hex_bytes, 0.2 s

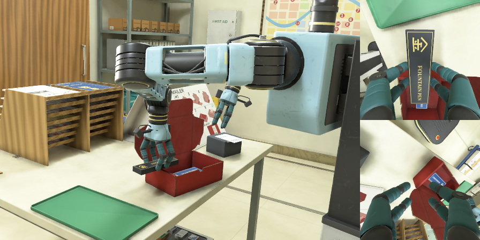R 171 331 1352, -32 91 -27, 0 -29 -96, 35, tips 19 -26 131, 19 25 131, -19 25 131, -19 -26 131. L -56 408 1084, 0 100 -1, -70 1 71, 38, tips 18 27 131, 19 -28 131, -19 -28 131, -19 27 131. Base. Camera 516, 1 23 97, 100 -5 0

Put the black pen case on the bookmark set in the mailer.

77782D7997DB7DB595AF68008008008008008008008008008008008005398408047EB80881DCA5800800800800800800800800800800800800800800800
